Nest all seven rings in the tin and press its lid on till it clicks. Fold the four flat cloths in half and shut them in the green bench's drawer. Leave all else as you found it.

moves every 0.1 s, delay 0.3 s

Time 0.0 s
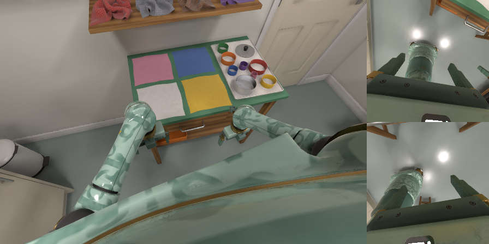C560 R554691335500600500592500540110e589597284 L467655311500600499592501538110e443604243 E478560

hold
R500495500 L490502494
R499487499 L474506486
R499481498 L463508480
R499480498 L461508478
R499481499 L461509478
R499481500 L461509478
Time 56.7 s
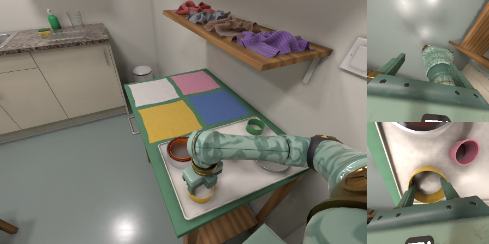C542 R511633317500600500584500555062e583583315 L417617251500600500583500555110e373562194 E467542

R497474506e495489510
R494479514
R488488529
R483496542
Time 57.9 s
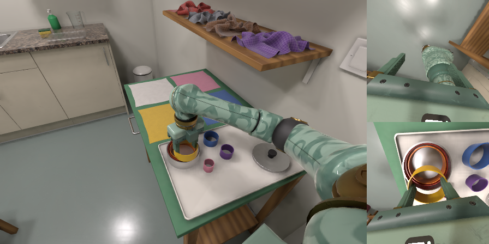C542 R498619349501600499584500555062e565578326 L417617251500600500583500555110e373562194 E467542

hold
R500500500
hold
hold
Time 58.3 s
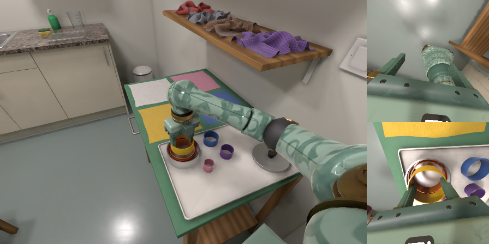C542 R495620354500600500584500555062e562579326 L417617251500600500583500555110e373562194 E467542

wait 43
R500504500
R500508500
R501512500
R500514500
R500515500
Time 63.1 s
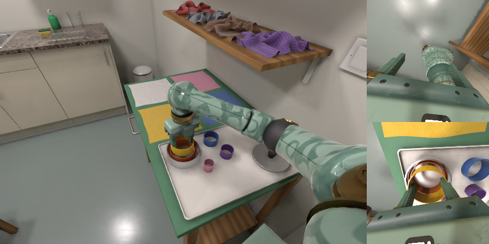C542 R495622354500600500583500555062e561580326 L417617251500600500583500555110e373562194 E467542

R500514500
R501512499
R500508499
R500507500
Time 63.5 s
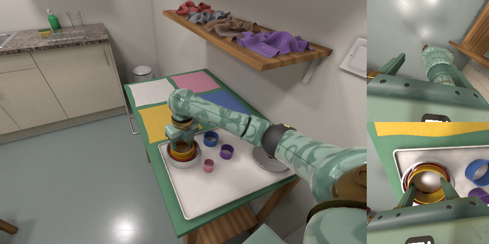C542 R495628354500600500584500555062e561583324 L417617251500600500583500555110e373562194 E467542

R500506500
hold
R500501500
hold
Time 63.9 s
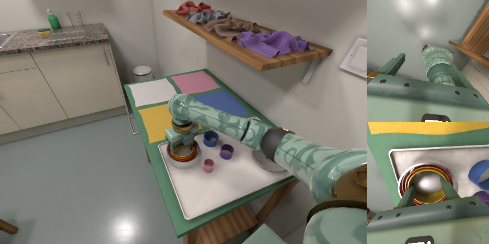C542 R495632354500600500584500555062e561585323 L417617251500600500583500555110e373562194 E467542

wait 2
R500501500500500500497
hold
R501501499500500501497
hold
R500499500500500500497
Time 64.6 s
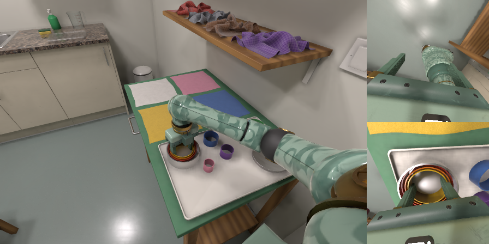C542 R495632354501600500584500555059e560585323 L417617251500600500583500555110e373562194 E467542

hold
R500499500500500500497
hold
R500494499500500500497
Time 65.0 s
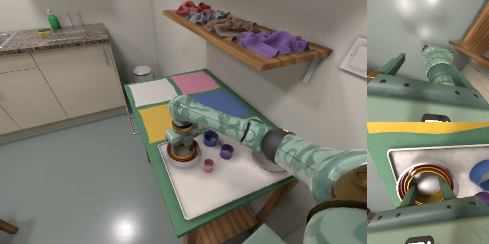C542 R495633354500600500584500555053e561585322 L417617251500600500583500555110e373562194 E467542

R500484499e500496503
R501477500500500500497
R503474501
R511478505500500500497
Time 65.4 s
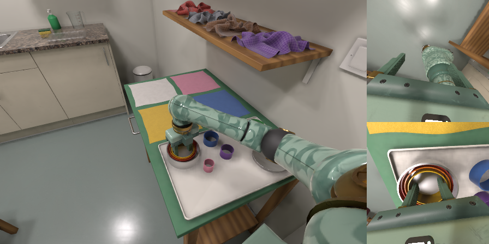C542 R495632354500600500584500555047e561585323 L417617251500600500583500555110e373562194 E467542

R526488510
R538496516500500500497
R544501518e530496493
R546502519500500500497e529497491
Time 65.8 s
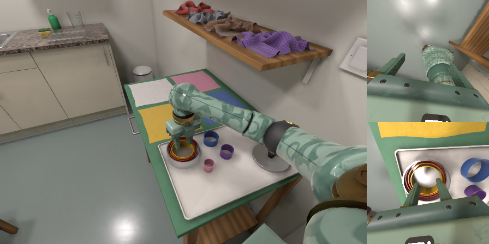C542 R497622355500600500584500555041e563580325 L417617251500600500583500555110e373562194 E467542

R546502519
R546501519500500499497
R546501519
R545502519500500500497
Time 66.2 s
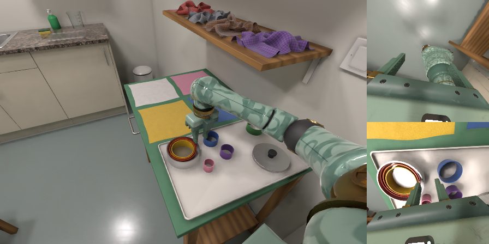C542 R515621363500600500584500555035e576578323 L417617251500600500583500555110e373562193 E467542

R545502519e518494492
R546501519501500500497e515495493
R546501519
R545502519
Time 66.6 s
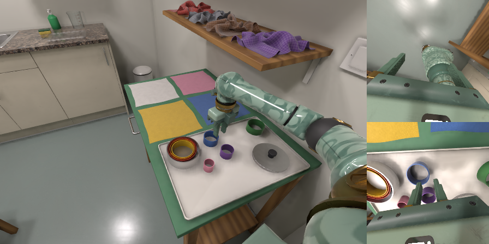C542 R535622371500600499584500555029e586573320 L417617251500600500583500555110e373562193 E467542

R545502519
R545501519
R545501519
R538502516501500499497
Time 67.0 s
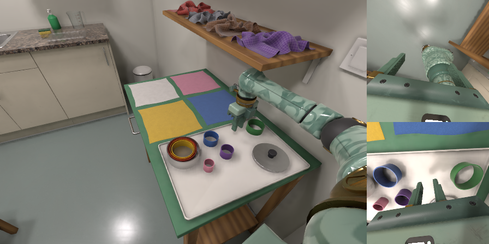C542 R555624380500600500584501555026e592571317 L417617251500600500583500555110e373562193 E467542

R525504511
R512508505
R504512502
R501515500
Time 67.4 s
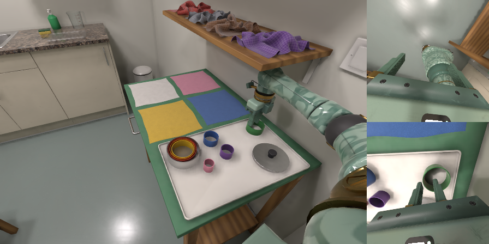C542 R574625388499600499584501555026e593569318 L417617251500600500583500555110e373562193 E467542

R500515500
R500512500
hold
hold
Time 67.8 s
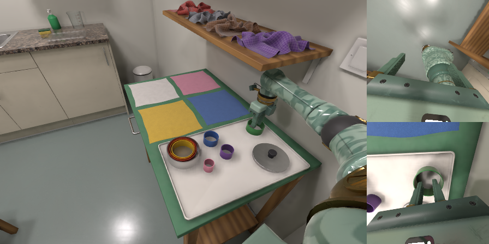C542 R577629389500600500584500555023e591570318 L417617251500600500583500555110e373562193 E467542

hold
hold
R501500499500500500510
R502499499500500500521
